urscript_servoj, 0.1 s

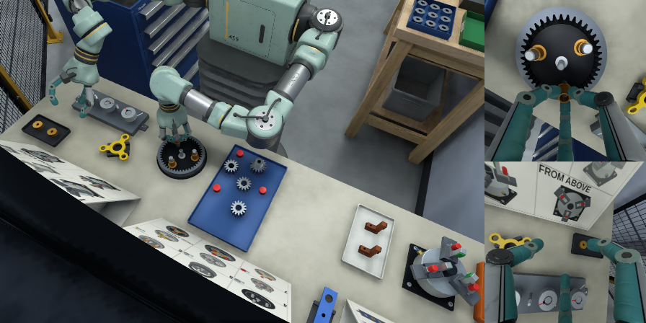R joints 82 66 -77 124 -157 105 -51, 523 -369 161, 56 -18 -81, -27 -96 3, 77, tips 0 -46 146, 40 23 146, -40 23 147. L joints 78 1 -83 95 -143 121 34, 420 -88 65, 0 0 -100, 95 -30 0, 14, tips 0 13 146, 14 -8 146, -14 -8 146. Torso joints 379. Base. Camera 886 322 896, -50 -18 -85, -44 89 7
servoj([1.4265, 1.1603, -1.3442, 2.1654, -2.7471, 1.8242, -0.8974]) # right
rq_move(118) # right
set_thumb([0.000, -0.046, 0.146]) # right
set_index([0.040, 0.023, 0.146]) # right
set_middle([-0.040, 0.023, 0.147]) # right
servoj([1.3670, 0.0149, -1.4488, 1.6631, -2.4930, 2.1048, 0.5987]) # left
rq_move(230) # left
set_thumb([0.000, 0.013, 0.146]) # left
set_index([0.014, -0.008, 0.146]) # left
set_middle([-0.014, -0.008, 0.146]) # left
set_torso([0.379])
set_base([0.000, 0.000, 0.0000])

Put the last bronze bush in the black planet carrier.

servoj([1.4259, 1.1607, -1.3435, 2.1656, -2.7465, 1.8230, -0.8967]) # right
rq_move(117) # right
set_thumb([0.000, -0.047, 0.146]) # right
set_middle([-0.040, 0.024, 0.147]) # right
servoj([1.3537, 0.0166, -1.4564, 1.6631, -2.5013, 2.0947, 0.6032]) # left
rq_move(255) # left
set_thumb([0.000, 0.005, 0.143]) # left
set_index([0.002, -0.001, 0.140]) # left
set_middle([-0.002, -0.002, 0.140]) # left
set_base([0.000, 0.000, 0.0001])
